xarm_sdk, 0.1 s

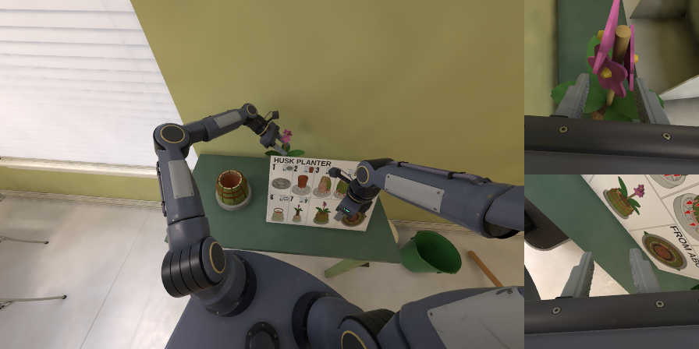R 379 -135 183, 0 2 -100, 93 -36 -1, 40. L 612 130 182, 7 -77 -64, -100 -9 0, 50. Base. Camera 43 27 736, 57 21 -80, 35 -94 0
right.set_servo_cartesian([379.4, -134.6, 182.8, -179.7, -1.2, 69.2])
right.set_gripper_position(311)
left.set_servo_cartesian([612.2, 129.9, 181.9, -180.0, -50.2, -84.8])
left.set_gripper_position(385)
base.move(0.0, 0.0, 0.0)

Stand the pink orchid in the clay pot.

right.set_servo_cartesian([379.4, -134.5, 182.9, -179.7, -1.2, 69.2])
left.set_servo_cartesian([612.3, 129.7, 181.8, -180.3, -50.3, -84.7])
left.set_gripper_position(76)
